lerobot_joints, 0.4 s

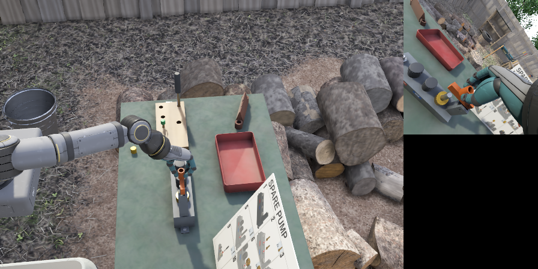R joints 63 67 79 95 91 -45 -145, 593 -69 177, 1 -1 -100, 100 6 1, 11, tips 13 26 105, 21 50 106, 5 50 105. Torso joints 578. Base. Camera 568 -1003 1194, 6 73 -68, 100 -10 -1
{"j1.pos": 63.0, "j2.pos": 67.1, "j3.pos": 79.3, "j4.pos": 95.4, "j5.pos": 90.6, "j6.pos": -45.4, "j7.pos": -144.8, "grip.pos": 14, "thumb_x.pos": 12.7, "thumb_y.pos": 26.1, "thumb_z.pos": 104.7, "index_x.pos": 20.9, "index_y.pos": 50.3, "index_z.pos": 105.8, "middle_x.pos": 4.7, "middle_y.pos": 49.7, "middle_z.pos": 105.3, "t1.pos": 578.2, "forward.pos": 0.0, "left.pos": 0.0, "turn_left.pos": 0.0}

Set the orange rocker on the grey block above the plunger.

{"j1.pos": 62.6, "j2.pos": 67.3, "j3.pos": 79.0, "j4.pos": 95.0, "j5.pos": 90.5, "j6.pos": -45.2, "j7.pos": -144.8, "grip.pos": 0, "thumb_x.pos": 13.6, "thumb_y.pos": 37.5, "thumb_z.pos": 101.5, "index_x.pos": 19.0, "index_y.pos": 42.2, "index_z.pos": 103.1, "middle_x.pos": 5.4, "middle_y.pos": 45.3, "middle_z.pos": 103.4, "t1.pos": 578.2, "forward.pos": 0.0, "left.pos": 0.0, "turn_left.pos": 0.0}
